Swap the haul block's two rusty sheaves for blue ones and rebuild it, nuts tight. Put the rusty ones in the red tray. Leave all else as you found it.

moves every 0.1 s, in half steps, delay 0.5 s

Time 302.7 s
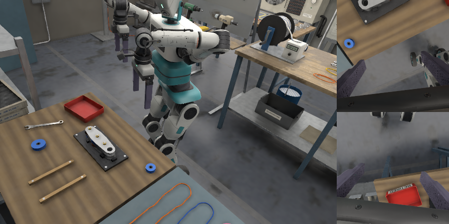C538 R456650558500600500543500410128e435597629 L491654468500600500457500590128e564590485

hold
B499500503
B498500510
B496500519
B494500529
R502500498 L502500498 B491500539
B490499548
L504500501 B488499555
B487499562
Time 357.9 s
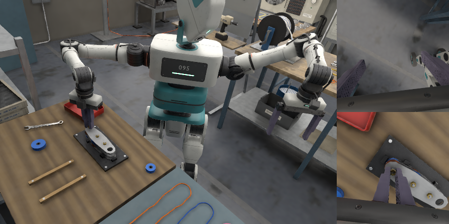C538 R433694461500600500595500470012e400634528 L634654425500600500401500511128e659590496

R457532540500538500500
R462548535500538500500
R469556530500538500500
R472558527500538500500
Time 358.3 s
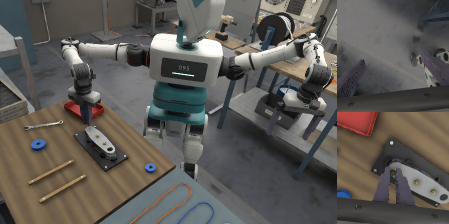C538 R428692466500600500587500452012e400632536 L634654425500600500401500511128e659590496

R479552520500538500500
R487540512500534500500
R495528505500522500500
R498518500
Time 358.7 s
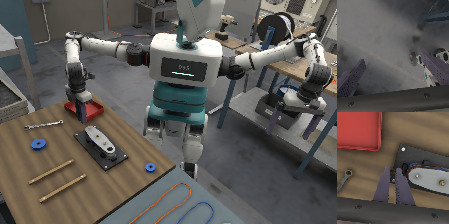C538 R420701475500600500570500428012e402629547 L634654425500600500401500511128e659590496

R500510500
R500504500500498500511
R500502500
hold
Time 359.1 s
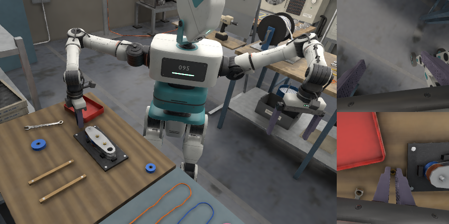C538 R417710478500600500552500414012e403628550 L634654425500600500401500511128e659590496

hold
hold
hold
hold
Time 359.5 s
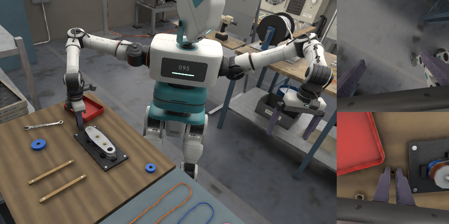C538 R417711478500600500551500414012e403628550 L634654425500600500401500511128e659590496

hold
R500490500
R500476500500504500500
R500456500500516500500
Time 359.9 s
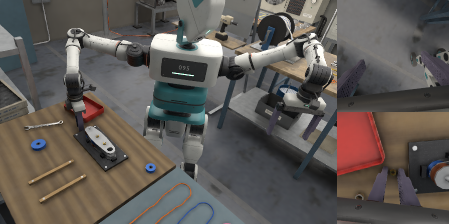C538 R417712478500600500551500414023e403628550 L634654425500600500401500511128e659590496

R502442498500528500500
R517434485500532500500
R533436468500534500500
R547454453502534500500
R557474443502534500500
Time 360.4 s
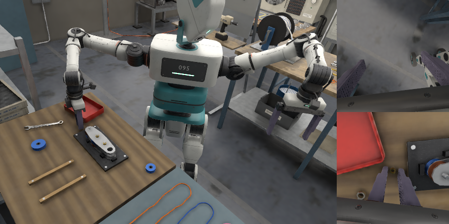C538 R417706478500600500546500411023e403627551 L634654425500600500401500511128e659590496

R564488438500534500500
R565492436498536500500
R565494434498536500500e504518403
R562498438500534498500e512512404
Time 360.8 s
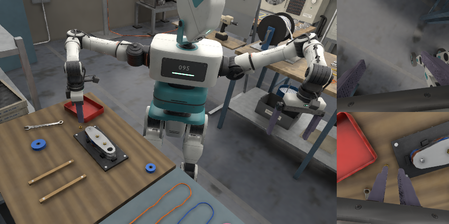C538 R425693470500600500519500402023e401630543 L634654425500600500401500511128e659590496

R546506455500534498500
R530516474498532500500
R515512489498520500500
hold
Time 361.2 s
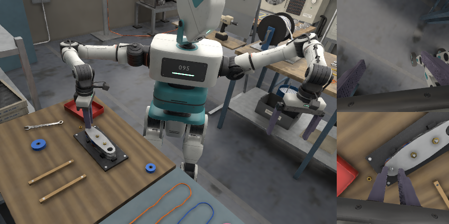C538 R439691455500600500493500400023e400635521 L634654425500600500401500511128e659590496

R498500498
hold
R500500500500502500500
R500500500500514500500
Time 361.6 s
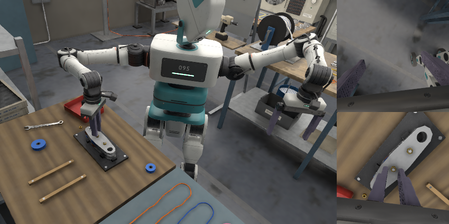C538 R445693450500600500474500403023e402637511 L634654425500600500401500511128e658590496

R500500500500532500500
R500500500500564500500
R500500500500592500500
R500500500500606500500
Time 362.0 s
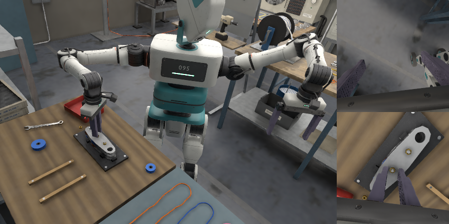C538 R444693450500600500474500404023e402637511 L634654425500600500401500511128e658590496

R500500500500610500500
R500500500500610500500
R500500500500610500500
R500500500500610500500e497494503
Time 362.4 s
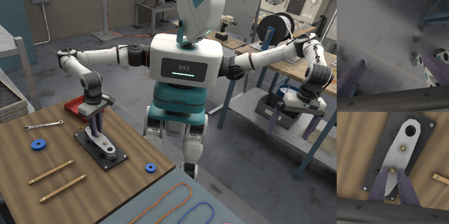C538 R444693450500600500434500425023e402637511 L634654425500600500401500511128e658590496

R500500500500610500500
R500500500500610500500
R500502500500604500500
R498504500500574500500
